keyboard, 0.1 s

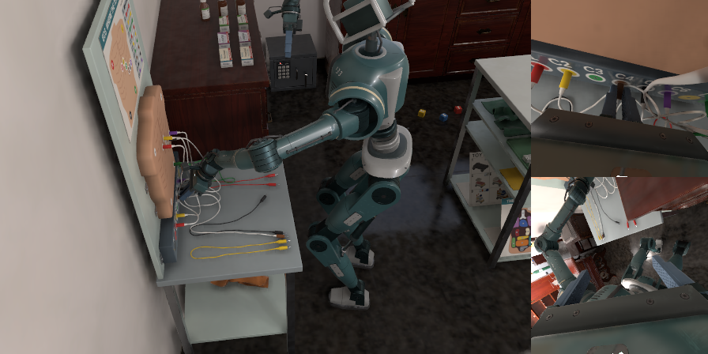R 45 851 1585, -10 80 -59, 3 59 80, 110. L -350 1217 1234, -68 73 -6, -10 0 100, 10. Base. Camera 2028, -3 68 73, 100 4 0

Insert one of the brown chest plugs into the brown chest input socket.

L> a3 x10
